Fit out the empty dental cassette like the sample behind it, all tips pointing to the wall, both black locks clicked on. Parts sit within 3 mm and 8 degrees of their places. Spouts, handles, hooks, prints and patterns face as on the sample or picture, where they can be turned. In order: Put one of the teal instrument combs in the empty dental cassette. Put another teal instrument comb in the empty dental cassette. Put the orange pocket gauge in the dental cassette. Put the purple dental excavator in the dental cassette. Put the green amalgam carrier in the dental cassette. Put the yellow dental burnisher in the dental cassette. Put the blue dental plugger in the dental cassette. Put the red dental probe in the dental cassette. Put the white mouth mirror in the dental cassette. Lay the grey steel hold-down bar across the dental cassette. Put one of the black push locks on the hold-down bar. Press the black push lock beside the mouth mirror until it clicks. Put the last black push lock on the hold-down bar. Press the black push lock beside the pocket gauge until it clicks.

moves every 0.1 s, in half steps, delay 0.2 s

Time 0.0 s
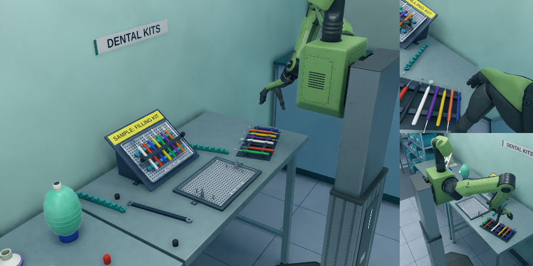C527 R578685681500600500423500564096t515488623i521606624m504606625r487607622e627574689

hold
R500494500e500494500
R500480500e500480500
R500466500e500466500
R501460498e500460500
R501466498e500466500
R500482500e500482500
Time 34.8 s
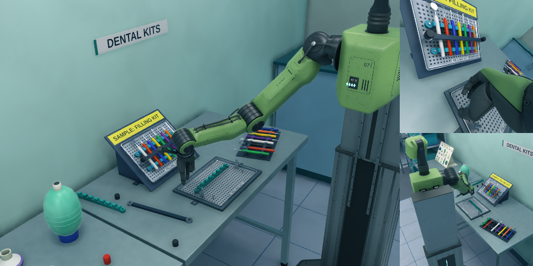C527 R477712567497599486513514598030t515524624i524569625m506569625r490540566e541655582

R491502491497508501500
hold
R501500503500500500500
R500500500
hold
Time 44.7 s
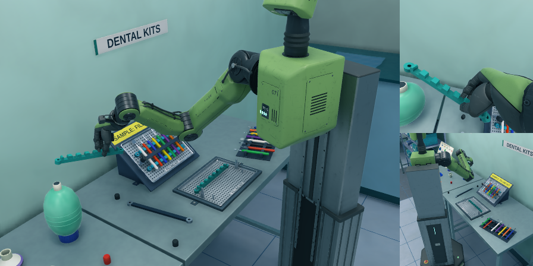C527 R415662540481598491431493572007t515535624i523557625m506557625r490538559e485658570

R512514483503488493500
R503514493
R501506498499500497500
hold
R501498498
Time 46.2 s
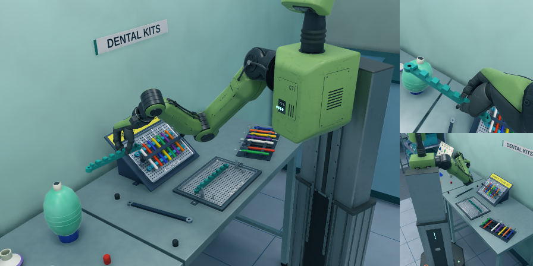C527 R436663543488599494418493557007t515535624i523557625m506557625r490538559e506660578

B433499508
B430499506
B428500505
B428500506
B428499508
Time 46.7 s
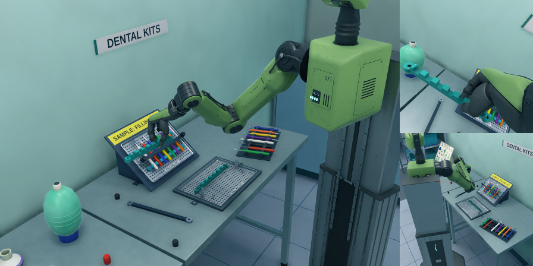C527 R465663558488599494417493555007t515535624i523557625m506557625r490538559e534660595

B429499508
B431499506
B436500504
B441500505
B446500505
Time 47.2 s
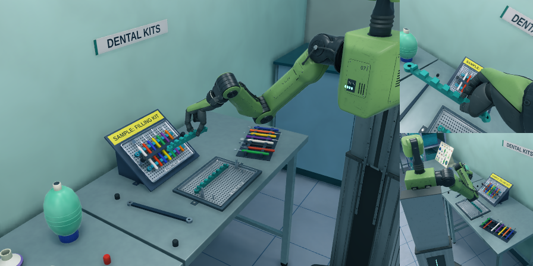C527 R496663575488599493415493553007t515535624i523557625m506557625r490538559e564660614

B452500506
B459500504
B467500504
B476500503
B485500502
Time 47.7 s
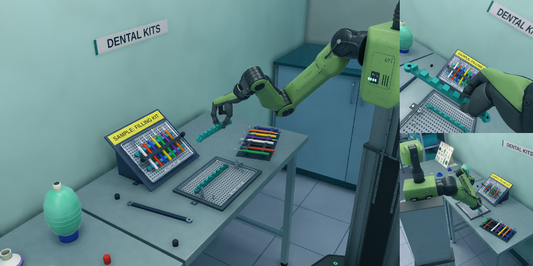C527 R517663587488599493415493551007t515535624i523557625m506557625r490538559e583660626

B493500500
hold
hold
hold
hold
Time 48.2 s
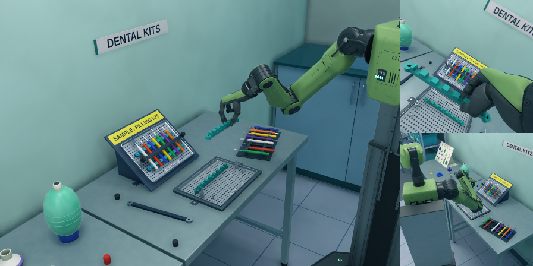C527 R522663590488599493414493551007t515535624i523557625m506557625r490538559e586660628

hold
hold
hold
R502518501499500497500
R504538502500502496500
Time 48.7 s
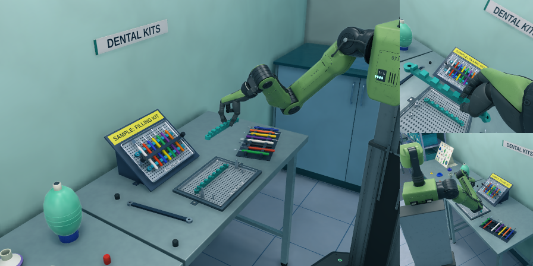C527 R522663590488599493414493551007t515535624i523557625m506557625r490538559e586660628

R505554503499502493500
R504562502499502493500
R504566502499502493500
R505568503499502493500
R505568503498502490500
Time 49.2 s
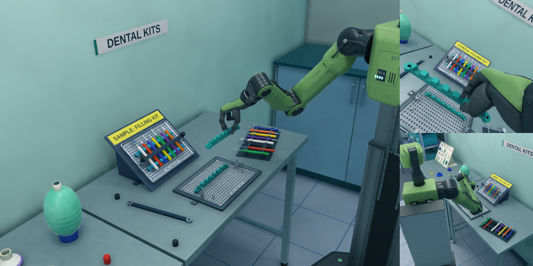C527 R523675590493600493415498552007t515535624i523557625m506557625r490538559e591664630

R505568503498502490500
R505566503497502492500
R505566503497502492500
R505568503498502490500
R505566503498502490500
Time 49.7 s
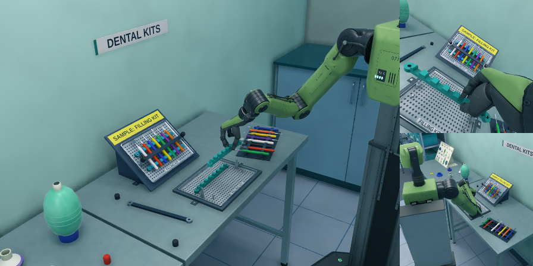C527 R524693591501600491416506554007t515535624i523557625m506557625r490538559e598668630

R505566503497502492500
R505566503497500492500
R505562503499500493500
R504556502499502493500
R502544501498502495500
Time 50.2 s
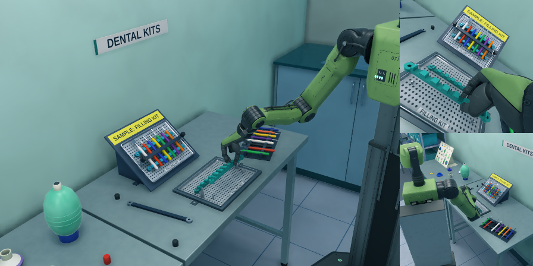C527 R526711592509599490417513555007t515535624i523557625m506557625r490538559e602670627

R502530501
R502514501499500497500
R502504501
R500498500500500500500
hold
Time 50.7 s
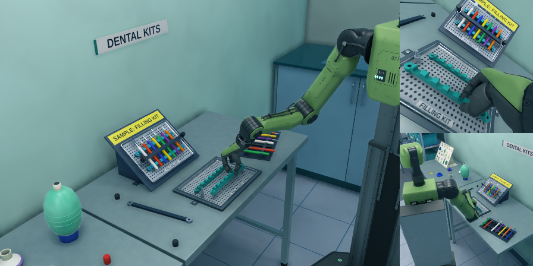C527 R527720592513599489419517556007t515535624i523557625m506557625r490538559e602671626

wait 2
R498502499
R499504497
R499506497
R500508500
R500510500501500498500
R501510498
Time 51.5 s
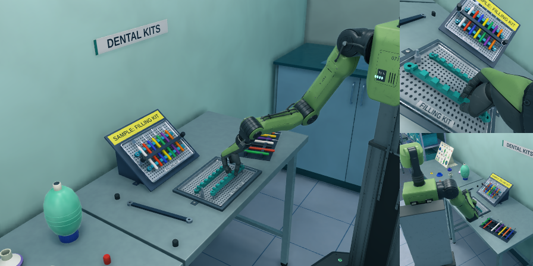C527 R526721592513598489419517555007t515535624i523557625m506557625r490538559e603671625

R501506498500500500500
R500502500
hold
hold
R500506500500500500500
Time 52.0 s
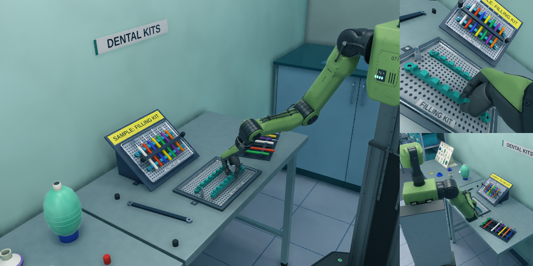C527 R526723592514598489419518555007t515535624i523557625m506557625r490538559e603671625

R500510500
R500512500
R500510500500500500500
hold
hold
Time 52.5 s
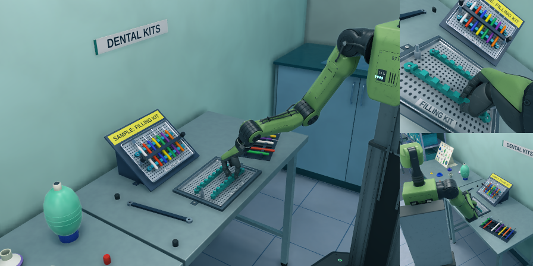C527 R526725592514598488419519555007t515535624i523557625m506556625r490538559e603672625

R499502502
hold
R500500500500500500500t502519494i498491497m500491496
R500500500t501506498i499497499m500497499
Rt500499500i500501500m500501500
Rt500498500i500502500m499502500
